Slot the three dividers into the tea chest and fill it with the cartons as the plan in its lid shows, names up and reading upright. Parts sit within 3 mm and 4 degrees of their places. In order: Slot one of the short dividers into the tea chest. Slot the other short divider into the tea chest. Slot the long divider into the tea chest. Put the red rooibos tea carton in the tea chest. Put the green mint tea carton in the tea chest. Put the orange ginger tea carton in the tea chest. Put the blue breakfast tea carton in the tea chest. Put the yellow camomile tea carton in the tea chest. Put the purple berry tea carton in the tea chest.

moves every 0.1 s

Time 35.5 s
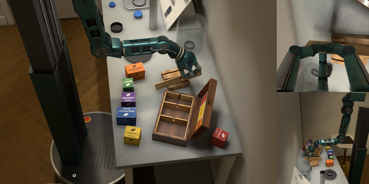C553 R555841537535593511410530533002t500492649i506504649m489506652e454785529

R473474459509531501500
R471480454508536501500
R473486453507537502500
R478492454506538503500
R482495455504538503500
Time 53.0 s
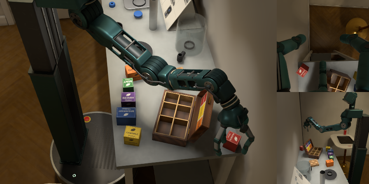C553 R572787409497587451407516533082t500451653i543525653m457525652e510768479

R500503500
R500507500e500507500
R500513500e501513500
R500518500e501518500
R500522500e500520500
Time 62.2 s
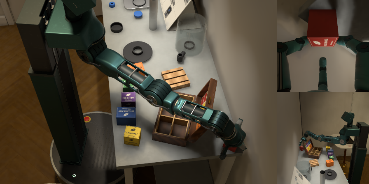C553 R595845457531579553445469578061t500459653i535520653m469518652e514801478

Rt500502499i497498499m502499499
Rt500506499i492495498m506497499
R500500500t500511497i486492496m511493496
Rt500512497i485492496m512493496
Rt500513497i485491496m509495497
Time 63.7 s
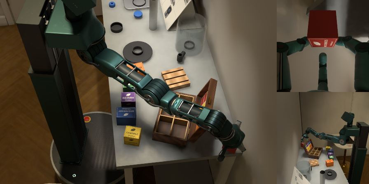C553 R590832447534579550445473579047t500461652i533519652m484509648e512795474

R489454476495501496500
R490450484496501497500
R491450495498501498500
R491454502499501499500
R492463505
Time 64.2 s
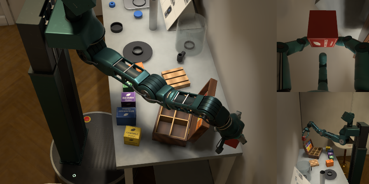C553 R585806442538580545446480582047t500461652i533519652m484509648e509784470

R494471504499500499500
R496480503498499499500
R497486502
R499493502
R500498501500500500500
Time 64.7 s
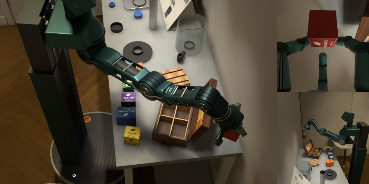C553 R584798443539581544445482582047t500461652i533519652m484509648e509780470

hold
hold
hold
R500497500
R500492500e500494500
R499486500e500489500
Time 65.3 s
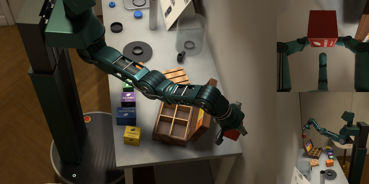C553 R584795443539581544445482582047t500461652i533519652m484509648e509779471

R499482500e500484500
R500478500e500478500
R500473500e500472501
R500472501e500472501
R500474501e500474501
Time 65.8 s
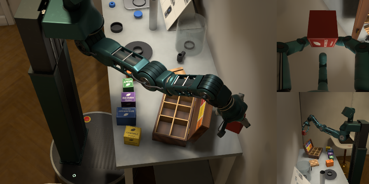C553 R584782443539581544445482582047t500461652i533519652m484509648e509766471

R500477500e500477501
R500479500e500479500
R500480500e500481500
R500480500e500481500
R500477500e500478500
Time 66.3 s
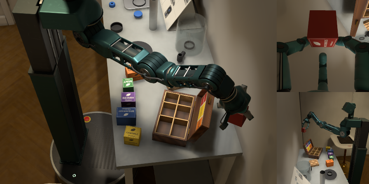C553 R584770443539581544445482582047t500461652i533519652m484509648e509754471

R500477500e500477500
R500477500e500477500
R500477500e500477500
R500478500e500478500
R500478500e500479500
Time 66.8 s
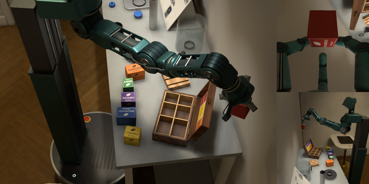C553 R584758443539581544445482582047t500461652i533519652m484509648e509741471

R500478500e500479500
R500478500e500479500
R500482500e501483500
R500486500e500488500
R500492500
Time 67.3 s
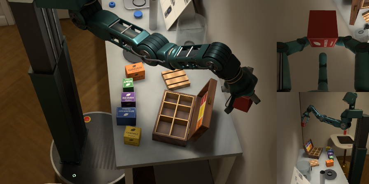C553 R584748443539581544445482582047t500461652i533519652m484509648e509731470

hold
hold
hold
hold
B498500502
B488500512
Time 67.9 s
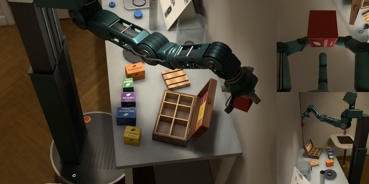C553 R584748443539581544445482582047t500461652i533519652m484509648e508731471

B473499528
R496497503 B459498543
R493495504499500499500 B450498552
R495496503 B445497556
B444497558
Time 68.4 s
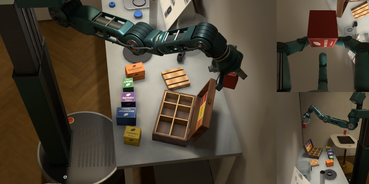C553 R573748471532581549433483572047t500461652i533519652m484509648e495731486

B449498552
B459498541
R502501498 B473499528
B488500512
R504503498
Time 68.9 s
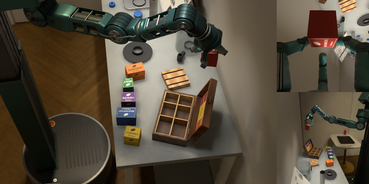C553 R560747492525581553424483562047t500461652i533519652m484509648e481731496

hold
hold
hold
hold
R498498501
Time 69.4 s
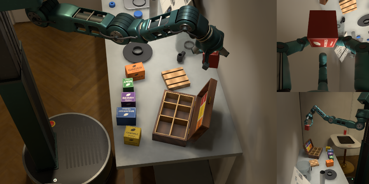C553 R561748491525581553424482562047t500461652i533519652m484509648e481731496

hold
hold
hold
R496510502501500501500
R491521505502499503500
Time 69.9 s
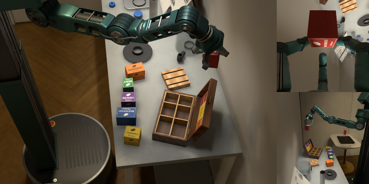C553 R561750492524581554424482562047t500461652i533519652m484509648e482734496

R487537509503499505500
R484548512504499505500
R481556515504499505500
R479556515503499504500
R477556515502499503500
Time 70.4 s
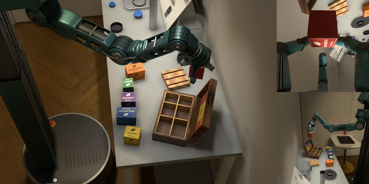C553 R551776498517579558425472560047t500461652i533519652m484509648e479763498

R476555515501499502500
R476555516
R475556516501500501500
R476554516
R476551515501500501500i486490496
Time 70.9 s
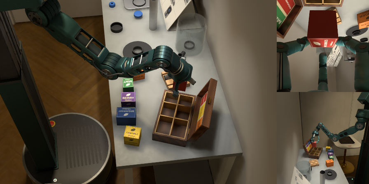C553 R538806507515579560425470559047t500461652i533519652m484509648e466792505

R479542513
R484533510
R489523507500500501500
R493515505
R496507502
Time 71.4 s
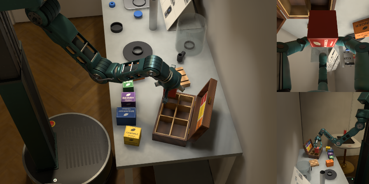C553 R530822512515579560426469559047t500461652i533519653m484509648e456804510

hold
R500500500
hold
R501500500i486490495
R504501499
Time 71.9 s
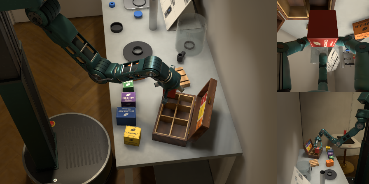C553 R530823512514579560426468559047t500461652i533519652m484509648e455805510

R507503498i486490495
R507504498i486490495
R505504498i486490495
R502503499i486490496
Ri486490496
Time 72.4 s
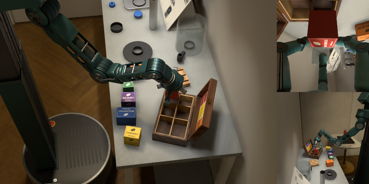C553 R533825511514579560426468559047t500461652i533519652m484509648e457804510

Ri486490496
Ri486490495
R500501500i486490495
R500507500500500499500i486490495
R499514500i486490495
R499517500i486490495
